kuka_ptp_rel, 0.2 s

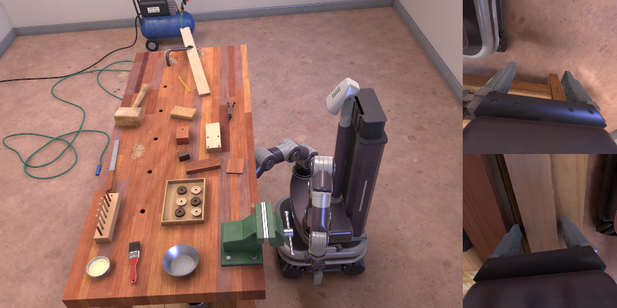R joints -36 46 16 80 -15 41 -43, 450 51 18, 7 -16 -98, -100 -3 -7, 80. L joints 80 -9 10 133 0 47 -80, 102 416 203, 0 -1 -100, 0 100 -1, 94. Torso joints 121. Camera 339 1318 1752, 5 -72 -69, -100 1 -8

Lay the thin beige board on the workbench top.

R: PTP_REL {A1 0.11, A2 0.21, A3 -0.08, A4 -0.24, A5 0.10, A6 0.26, A7 0.27}
R: GRIP(49.5)
